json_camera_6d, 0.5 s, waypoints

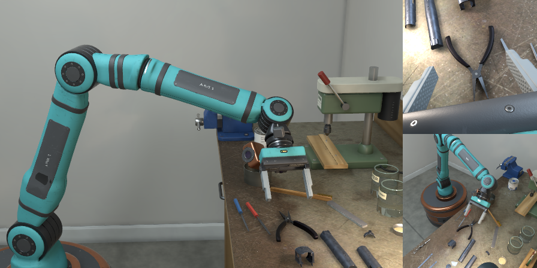R 215 149 1250, 8 88 -47, -100 5 -8, 92. Camera 1517, -2 -94 -35
{"arm": {"position": [0.215, 0.149, 1.250], "rotation": [0.043, -0.473, -0.880, -0.996, 0.052, -0.077], "gripper": 0.092}}

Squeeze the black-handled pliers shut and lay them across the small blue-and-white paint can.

{"arm": {"position": [0.217, 0.171, 1.235], "rotation": [0.043, -0.473, -0.880, -0.996, 0.052, -0.077], "gripper": 0.092}}
